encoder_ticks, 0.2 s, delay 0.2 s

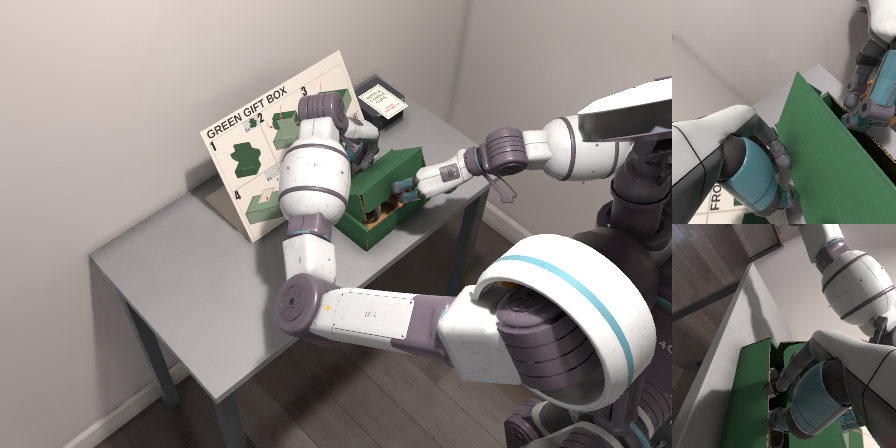R joints 27 56 -43 127 33 -34 -21, 558 -138 911, 60 2 -80, 26 94 21, 26, tips 22 35 154, 30 81 155, 5 82 155. L joints 62 15 -52 81 66 -77 -38, 701 -96 915, 0 8 -100, -8 99 8, 26, tips 21 -35 154, 30 -81 155, 6 -81 154. Torso joints 544. Camera -141 754 2224, 45 -42 -79, -68 -74 0
2358,2685,1560,3488,2422,1661,1805,26,22,35,154,30,81,155,5,82,155,2755,2214,1453,2965,2794,1167,1611,26,21,-35,154,30,-81,155,6,-81,154,544

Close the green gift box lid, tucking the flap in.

2364,2686,1557,3486,2433,1656,1804,27,22,35,154,30,80,155,6,84,155,2734,2251,1456,3119,2785,1119,1716,26,21,-35,154,30,-80,155,6,-82,154,544
